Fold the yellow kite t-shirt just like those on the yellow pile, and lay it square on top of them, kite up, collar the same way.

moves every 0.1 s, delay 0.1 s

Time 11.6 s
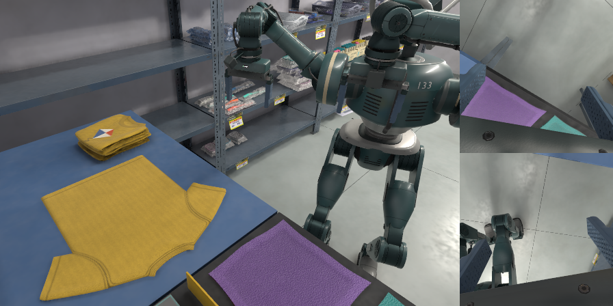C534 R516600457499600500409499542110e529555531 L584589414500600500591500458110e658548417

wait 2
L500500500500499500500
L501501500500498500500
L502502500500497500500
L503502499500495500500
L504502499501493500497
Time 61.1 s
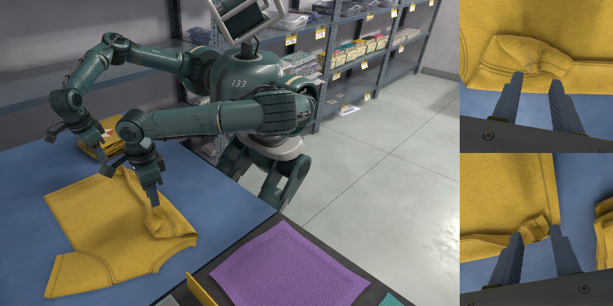C534 R405640439517597516432500573028e407573502 L453639393504600502452500588030e524571383

R509504507501500499496 L516514514499500502500
R509504506e500496504 L514517510499500502500e510499497
R508504506501500499497 L511519508499500502497
R508504505 L506519505
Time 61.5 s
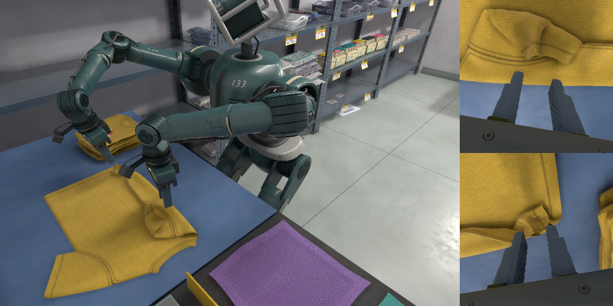C534 R409641442518597517432500574021e406572505 L459645398501600500452501588030e529571381

R507504505 L502519502
R505503504 L500515500
L500510500
R501500501
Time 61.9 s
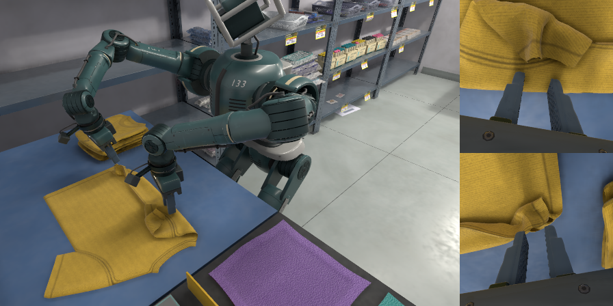C534 R412642444519597517432500574021e405572506 L460652399500600500452500588027e529574380

hold
hold
hold
L499500499
L498501498
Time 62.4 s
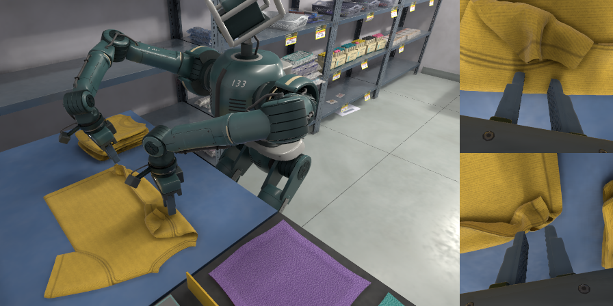C534 R412642444519597517432500574021e405572507 L460653399500600500452500588027e529574380

L495501497
L493501496
L491502496
L491502495
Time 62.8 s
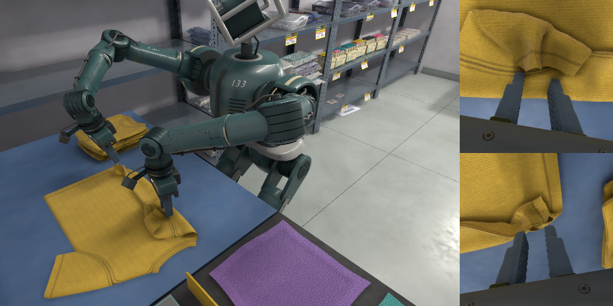C534 R412642444519597517432500574021e405572507 L458653398500600500452500588027e528575380

L491501495
L491501495
L491501495
L490501494
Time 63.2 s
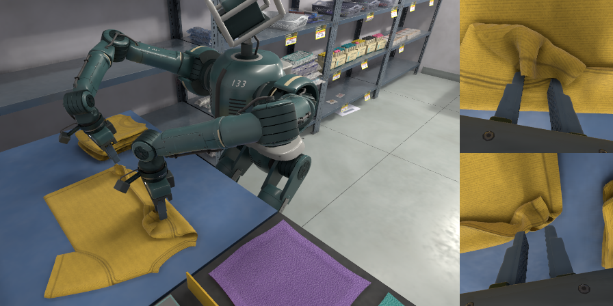C534 R412642444519597517432500574021e405572507 L454654396500600500452500588027e525576381

L490501495
L491501495
L492501495
L492500495
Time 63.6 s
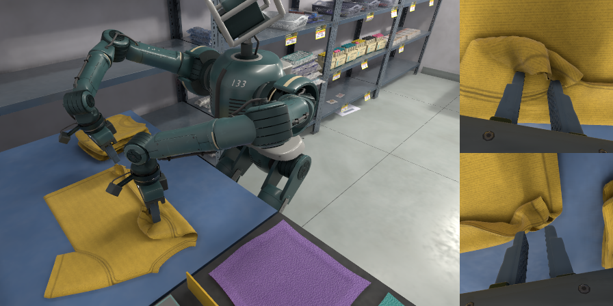C534 R412642444519597517432500574021e405572507 L450654393500600500452500588027e522577381

L494500497
L496500498
hold
hold
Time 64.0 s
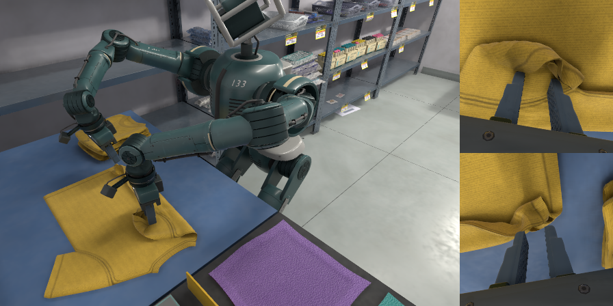C534 R412642444519597517432500574021e405572507 L448654392500600500452500588027e520578382

hold
L499500499500501500503
L497500497500501500506
L495500496500502500500
L493501495500503500503
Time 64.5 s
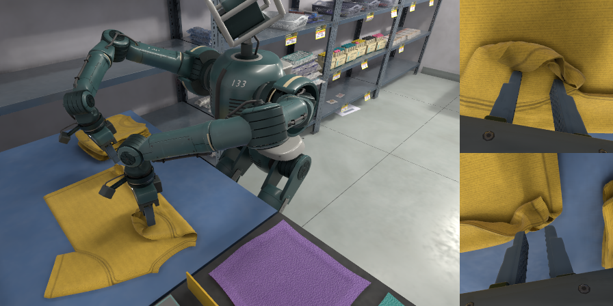C534 R412642444519597517432500574021e405572507 L447654391500600500453500588033e519579382

L492501494500503500500
L493500494500503500504
L493500493500503500500
L492500493500503500504
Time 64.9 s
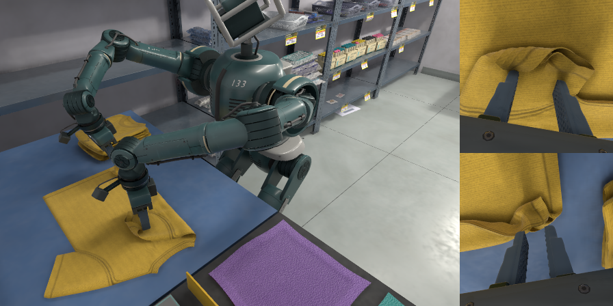C534 R412642444519597517432500574021e405572507 L445654389500600500457500590040e517580383

L492501494500503500500
L493500494500503501500
L494500495
L496500496500502500500
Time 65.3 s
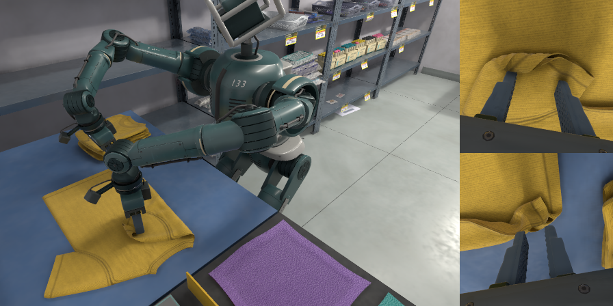C534 R412642444519597517432500574021e405572507 L441654386500600500461500592044e515582383

hold
hold
hold
hold
L501498500
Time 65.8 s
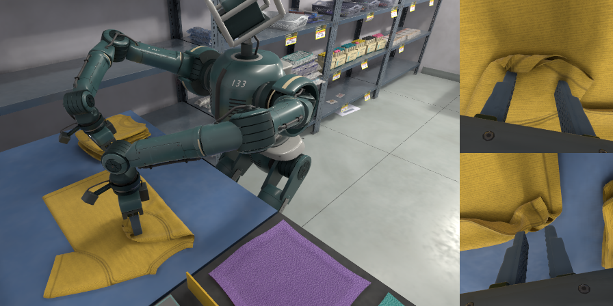C534 R412642444519597517432500574021e405572507 L441655386500600500462500593044e514582384

L502496500
L503494500500499500500
L505492501499499500497
L505492500499498500500
